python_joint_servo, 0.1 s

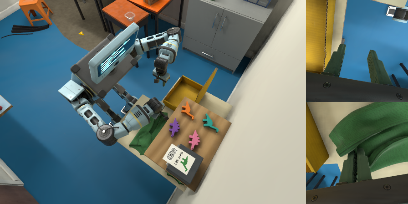R joints 132 16 -89 91 -81 81 73, 521 17 840, 0 21 -98, 4 -98 -21, 4. L joints 142 50 -85 126 -71 97 -12, 407 198 902, 0 0 -100, -100 0 0, 40. Torso joints 256. Base. Camera 801 -372 1936, -30 35 -89, 80 60 -3
right.servo_j([2.311, 0.282, -1.559, 1.597, -1.410, 1.409, 1.277])
right.gripper.move(0.004)
left.servo_j([2.483, 0.880, -1.486, 2.207, -1.244, 1.699, -0.213])
left.gripper.move(0.040)
torso.move(0.256)
base.move(0.000, 0.000, 0.000)

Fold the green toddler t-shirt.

right.servo_j([2.311, 0.360, -1.509, 1.637, -1.372, 1.397, 1.245])
right.gripper.move(0.000)
